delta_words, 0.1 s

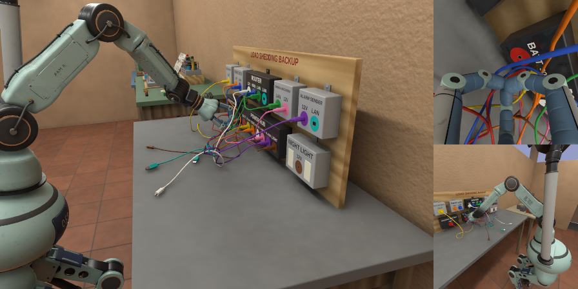R 43 349 1151, 79 60 17, 47 -41 -78, 1, tips 0 -10 133, 5 3 130, -8 6 133. Base. Camera 424, -1 35 93, 100 4 0

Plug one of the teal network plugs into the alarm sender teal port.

R right 8 down 2 away 2 tipaway 0 close 1t500506496i496498498m508494494 B500500500
